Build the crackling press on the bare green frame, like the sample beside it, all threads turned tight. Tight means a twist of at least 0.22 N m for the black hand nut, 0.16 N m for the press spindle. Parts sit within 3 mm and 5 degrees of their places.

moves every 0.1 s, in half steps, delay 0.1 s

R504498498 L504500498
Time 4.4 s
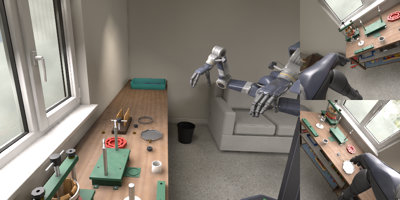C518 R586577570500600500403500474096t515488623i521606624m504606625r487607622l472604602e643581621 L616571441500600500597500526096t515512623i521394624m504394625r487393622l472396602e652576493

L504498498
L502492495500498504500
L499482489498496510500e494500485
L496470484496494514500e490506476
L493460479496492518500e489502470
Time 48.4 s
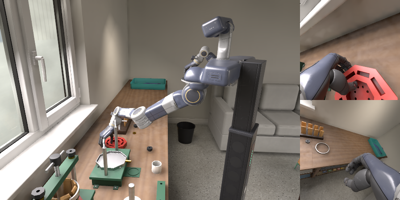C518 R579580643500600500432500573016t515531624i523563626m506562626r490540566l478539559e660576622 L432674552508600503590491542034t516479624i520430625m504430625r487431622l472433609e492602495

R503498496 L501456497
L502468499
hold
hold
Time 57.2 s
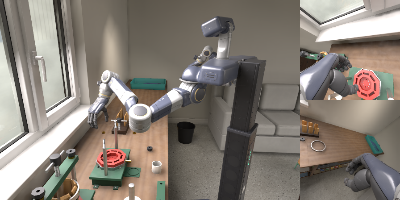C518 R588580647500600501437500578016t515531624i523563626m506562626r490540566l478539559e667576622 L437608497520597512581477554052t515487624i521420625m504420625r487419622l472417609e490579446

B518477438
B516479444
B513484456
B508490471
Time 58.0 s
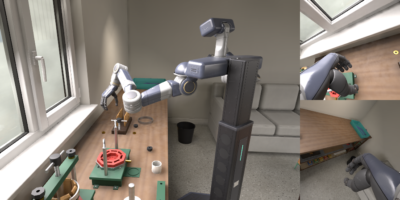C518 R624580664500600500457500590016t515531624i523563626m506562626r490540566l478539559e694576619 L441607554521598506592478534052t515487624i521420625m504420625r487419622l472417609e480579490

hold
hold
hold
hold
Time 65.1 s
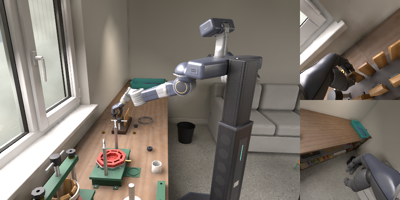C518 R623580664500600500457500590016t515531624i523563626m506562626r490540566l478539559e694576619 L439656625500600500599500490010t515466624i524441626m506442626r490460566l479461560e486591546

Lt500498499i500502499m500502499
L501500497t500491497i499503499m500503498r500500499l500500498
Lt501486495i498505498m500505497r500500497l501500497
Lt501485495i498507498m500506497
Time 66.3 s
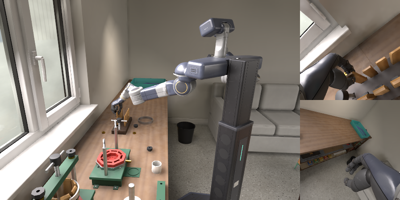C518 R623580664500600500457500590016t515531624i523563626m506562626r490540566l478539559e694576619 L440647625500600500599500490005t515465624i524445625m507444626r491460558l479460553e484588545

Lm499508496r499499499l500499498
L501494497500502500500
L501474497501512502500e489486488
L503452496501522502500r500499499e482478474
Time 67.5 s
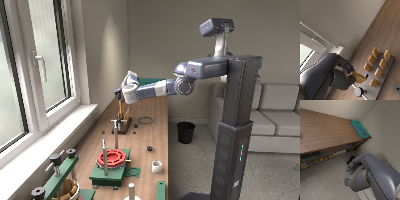C518 R623580664500600500457500590016t515531624i523563626m506562626r490540566l478539559e694576619 L450620620499600500580501439005t515465624i524445625m507445625r490457556l478459551e476580527

L545468452500536500500e496496437
L543472448501538497500
L540476443501538497500t503485495i498506498
L536482440499536498500
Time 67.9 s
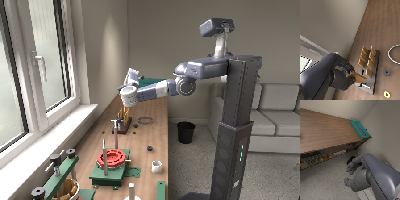C518 R623580664500600500457500590016t515531624i523563626m506562626r490540566l478539559e694576619 L460614609499600501559501419005t515465624i524445625m507445625r490457556l478459551e475579512

L533486438500536500500e512504433
L529488435500536500500
L527490431499536498500
L524492431499536498500
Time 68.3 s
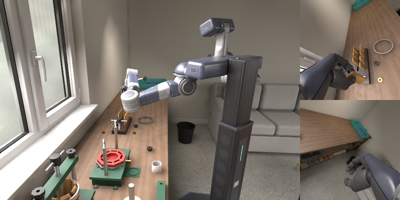C518 R623580664500600500457500590016t515531624i523563626m506562626r490540566l478539559e694576619 L466611595498600501534501406005t516465624i524444626m507445625r490457556l478459551e478580496

L520496431500538500500
L517498430500538500500
L514498427499536498500e528512451
L514500427497536499500e527506456
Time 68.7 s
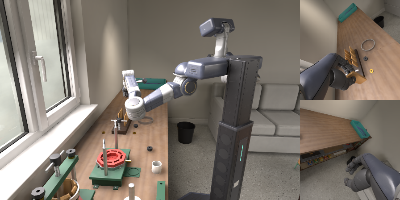C518 R623580664500600500457500590016t515531624i523563626m506562626r490540566l478539559e694576619 L471610580499600502507502400005t516465624i524444626m507445625r490457556l478459551e484585483

L512502428498536501500e528510463
L509504427500538500500e530514466
L506504427500538500500
L505506427500536500500
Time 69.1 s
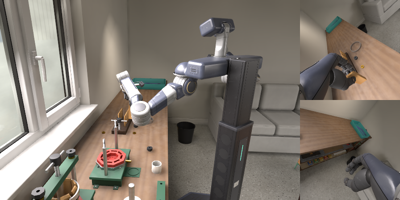C518 R623580664500600500457500590016t515531624i523563626m506562626r490540566l478539559e693576620 L473610564499600502478501402005t516465624i524444626m507445625r490457556l478459551e491588473

L503506428500536500500
L502506427498538501500
L500508428497538499500i499508497m499506497e515496481
L498510428499536498500e513492482
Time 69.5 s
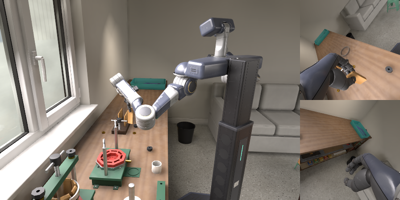C518 R623580664500600500457500590016t515531624i523563626m506562626r490540566l478539559e694576619 L473612548499600502452501413005t516465624i524444626m507445625r490457556l478459551e496590468

L498510428500536500500
L498512428498538501500
L495512430498538501500e506484486
L492512429498536501500e506462477
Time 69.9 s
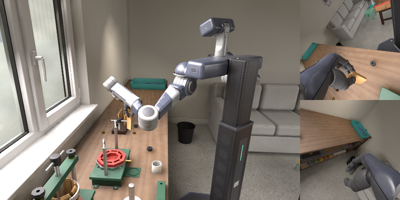C518 R623580663500600500457500590016t515531624i523563626m506562626r490540566l478539559e693576620 L472615532500600502429501430005t516465624i525445626m506445625r490457556l478459551e500590464

L494512429500536500500e505450475
L494514429500536500500e504444478
L490514430500536500500e501440481
R502500499 L490514429498538501500e500440487
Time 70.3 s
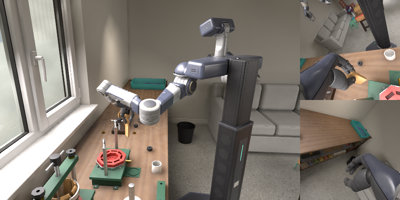C518 R623580663500600500457500590016t515531624i523563626m506562626r490540566l478539559e693576620 L470618515500600502411501455005t516465624i525445626m506445625r490457556l478459551e501576458

L489516431498538501500e498444492
L489518431500536500500e496448497
L487520432500536500500e495446498
L485522433500538500500e495450503
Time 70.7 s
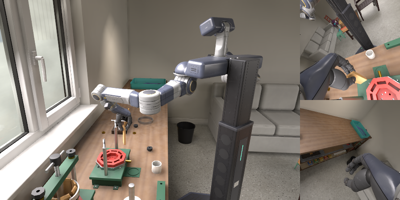C518 R623580664500600500457500590016t515531624i523563626m506562626r490540566l478539559e693576619 L467622501501600502402501478005t516465624i525445626m506445625r490457556l478459551e501568457

L486524439500536500500e489456510
L486526448500532500500e489458513
L492532468501522502500e487472514
L498532488499512503500e491486509
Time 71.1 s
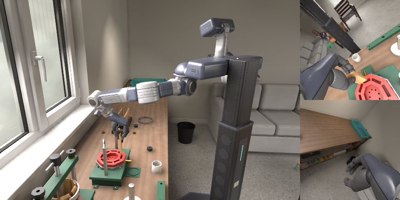C518 R623580664500600500457500590016t515531624i523563626m506562626r490540566l478539559e693576620 L463628489502600502400502503005t516465624i525445626m506445625r490457556l478459551e499558458

L503520496e494496505
Le496500502
hold
hold
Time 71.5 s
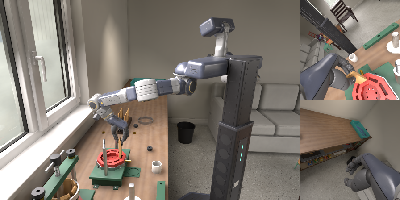C518 R623580664500600500457500590016t515531624i523563626m506562626r490540566l478539559e693576620 L463632488501600501400501507005t516465624i525445626m506445625r490457556l478459551e498556460

hold
hold
L503498501t501484495m499506498
hold
hold
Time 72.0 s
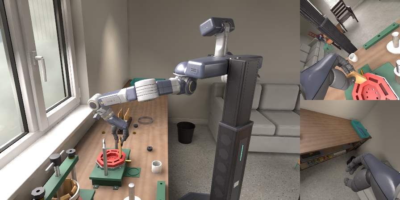C518 R623580664500600500457500590016t515531624i523563626m506562626r490540566l478539559e693576619 L463632488501600501400501507005t516464624i525444626m506444626r490457556l478459551e498556459

hold
L504500503499506498500e493492508
L505502504498510496500e484486517
L504502503498508496500
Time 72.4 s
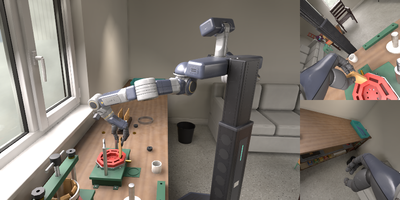C518 R623580663500600500457500590016t515531624i523563626m506562626r490540566l478539559e693576619 L464632489502600501400502510005t516464624i525444626m506444626r490457556l478459551e497555460

L503504501e493490508
L502510499
L501512497
L502508499
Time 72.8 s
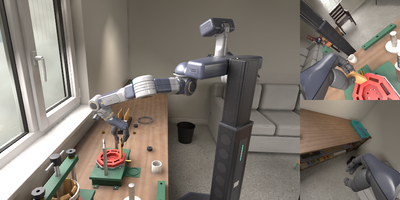C518 R623580664500600500457500590016t515531624i523563626m506562626r490540566l478539559e693576620 L464634489503600500401503512005t516464624i525444626m506444626r490457556l478459551e495553462

L502502499
hold
hold
L502508499
L502516499
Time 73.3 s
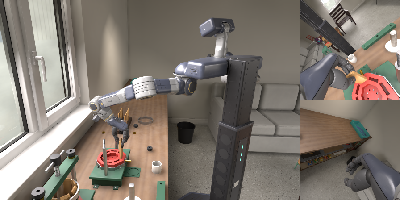C518 R623580664500600500457500590016t515531624i523563626m506562626r490540566l478539559e693576620 L464635489503600500401503512005t516464624i525444626m506444626r490457556l478459551e495555462

L502516499
L502512499t502489496i498506498m500505497
L502508499t501496499i499502499m500502499
Lt500501500i500499500m500499500
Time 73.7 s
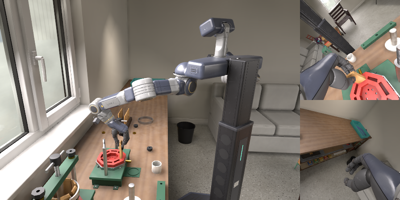C518 R623580664500600500457500590016t515531624i523563626m506562626r490540566l478539559e693576620 L464638489503600500401503512005t516465624i524444626m506444626r490457556l478459551e495557462

Lt500502500i500498500m500498500
Lt500503500i500497500m500496500
Lt500504500i500496500m500495500
Li500495500m500495500r500502504l500500503
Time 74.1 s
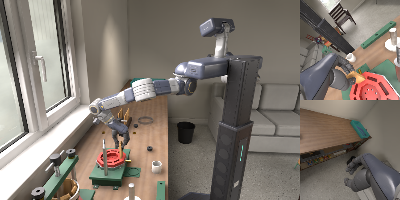C518 R623580664500600500457500590016t515531624i523563626m506562626r490540566l478539559e693576620 L464638489503600500401503512010t516467625i524442626m506442626r490457556l478459551e495557462

Lt499501500l500501503
Li499499500r500502507l501502506
Lr500500504l500501503
Lt500499500r500500504l500500503
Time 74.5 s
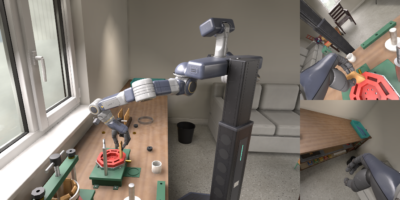C518 R623580664500600500457500590016t515531624i523563626m506562626r490540566l478539559e693576620 L464638489503600500401503512017t515470625i524438626m506437626r490459562l479460556e495557462

Lm500501499l500500502
Lr500500502
Lr500500502
Ll500500501
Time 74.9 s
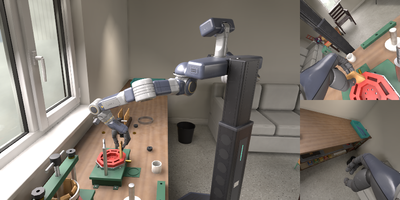C518 R623580664500600500457500590016t515531624i523563626m506562626r490540566l478539559e693576620 L464638489503600500401503512016t515469625i524438626m506438625r490459565l478460558e495557462

Lr500501501
hold
Le505520493
Ll501501501e512544485
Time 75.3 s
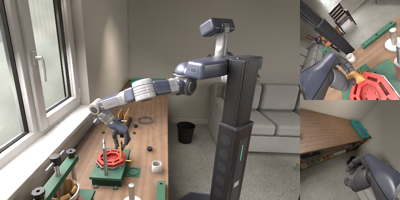C518 R623580664500600500457500590016t515531624i523563626m506562626r490540566l478539559e693576620 L464638489503600500401503512016t515469625i524438626m506438625r490460566l478460559e495558462

Le515552485
Le514552488
Le512556493
Le512544496
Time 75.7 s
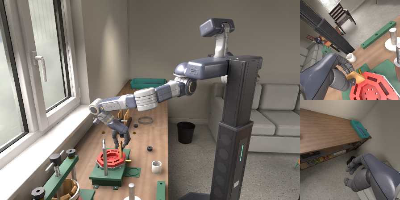C518 R623580663500600500457500590016t515531624i523563626m506562626r490540566l478539559e693576620 L464638489503600500401503512016t515469625i524438626m506438625r490460566l479461560e498570459

hold
hold
hold
hold
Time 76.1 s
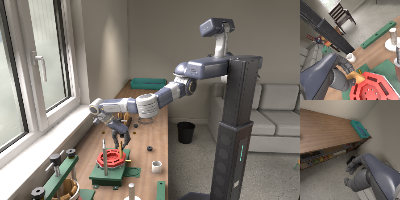C518 R623580664500600500457500590016t515531624i523563626m506562626r490540566l478539559e693576620 L464638489503600500401503512016t515469625i524438626m506438625r490460566l479461560e499573459

hold
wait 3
Le495486503
Le494468501
L502492499e494462501
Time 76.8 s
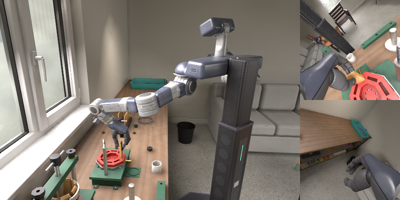C518 R623580664500600500457500590016t515531624i523563626m506562626r490540566l478539559e693576620 L464638489503600500401503512016t515469625i524438626m506438625r490460566l479461560e498569459

L502470499e496452500
L501450497500496500500e502446499
L501444497500484500500e507448496
L502446499500472500500e508446498
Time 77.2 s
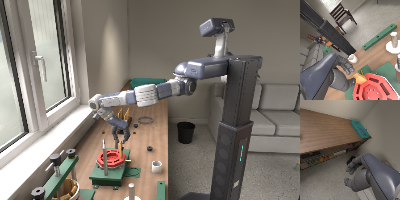C518 R623580664500600500457500590016t515531624i523563626m506562626r490540566l478539559e693576620 L464631489503600500400503509016t515469625i524438626m506438625r490460566l479461560e497561459

L498448501500466500500e506442503
L491452505500464500500e505442509
L485454510501462502500e500446513
L481460515500462500500e499464512
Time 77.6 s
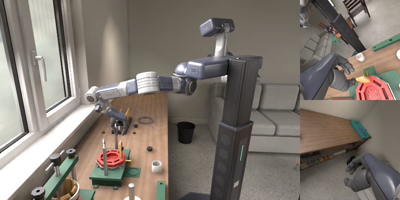C518 R623580664500600500457500590016t515531624i523563626m506562626r490540566l478539559e693576620 L462620490502600500402503483016t515469625i524438626m506438625r490460566l479461560e499548460

L476464519500464500500e497486508
L476468524500464500500e496504502
L476470528501464502500e498502501
L476474531501464502500
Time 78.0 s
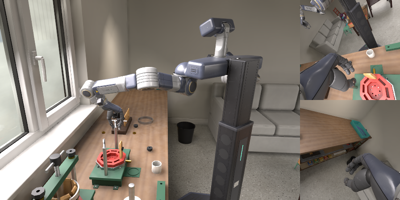C518 R623580664500600500457500590016t515531624i523563626m506562626r490540566l478539559e693576620 L457612495502600501411502455016t515469625i524438626m506438625r490460566l479461560e498544462

L479474534500464500500
L482474534500464500500e502510495
L483474536501464502500
L486476537501462502500
